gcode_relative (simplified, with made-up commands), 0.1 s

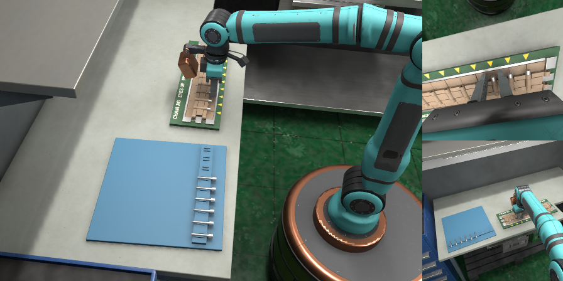R 577 -199 37, -1 0 -100, 13 99 0, 23. Camera 684 813 896, -7 -68 -73, -100 6 5

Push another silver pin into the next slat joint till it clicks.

G91 G1 X0.8 Y12.6 Z6.4
